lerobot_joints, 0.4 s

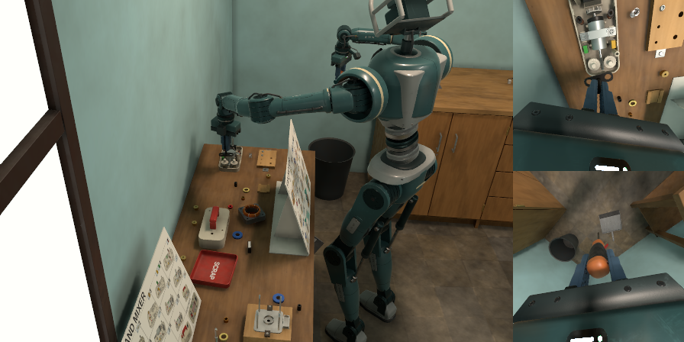R joints 78 53 -81 91 -98 90 27, 499 -301 229, -1 -1 -100, -17 98 -1, 30. L joints 75 44 -96 64 -93 71 -51, 552 351 112, 0 0 -100, -95 -31 0, 6. Torso joints 475. Base. Camera -844 1594 1275, 58 -59 -56, -70 -71 2
{"right_j1.pos": 78.2, "right_j2.pos": 52.8, "right_j3.pos": -81.0, "right_j4.pos": 90.7, "right_j5.pos": -97.5, "right_j6.pos": 90.3, "right_j7.pos": 27.3, "right_grip.pos": 28, "left_j1.pos": 75.4, "left_j2.pos": 44.1, "left_j3.pos": -95.8, "left_j4.pos": 63.6, "left_j5.pos": -92.6, "left_j6.pos": 70.8, "left_j7.pos": -51.2, "left_grip.pos": 6, "t1.pos": 474.8, "forward.pos": 0.0, "left.pos": 0.0, "turn_left.pos": 0.0}

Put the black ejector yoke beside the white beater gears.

{"right_j1.pos": 78.2, "right_j2.pos": 52.9, "right_j3.pos": -81.0, "right_j4.pos": 90.7, "right_j5.pos": -97.5, "right_j6.pos": 90.3, "right_j7.pos": 27.3, "right_grip.pos": 0, "left_j1.pos": 74.6, "left_j2.pos": 42.2, "left_j3.pos": -96.0, "left_j4.pos": 63.4, "left_j5.pos": -93.1, "left_j6.pos": 70.0, "left_j7.pos": -57.2, "left_grip.pos": 0, "t1.pos": 474.9, "forward.pos": -0.1, "left.pos": 0.0, "turn_left.pos": 0.0}
